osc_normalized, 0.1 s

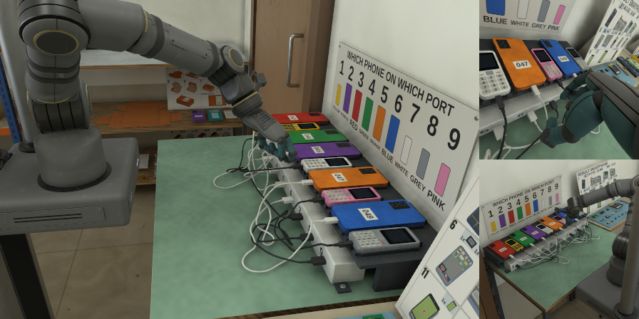R 488 -74 128, 22 19 -96, 52 -85 -5, 22, tips 13 15 90, 14 63 91, 5 37 62. Base. Camera 297 -776 502, 14 88 -46, 99 -15 1

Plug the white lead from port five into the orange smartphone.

[-0.020, 0.004, 0.010, 0.009, 0.025, 0.059, 0.46, 0.000, 0.000, 0.000, 0.000, 0.000, 0.000, 0.000, 0.000, 0.000, 0.000, 0.000, 0.000]
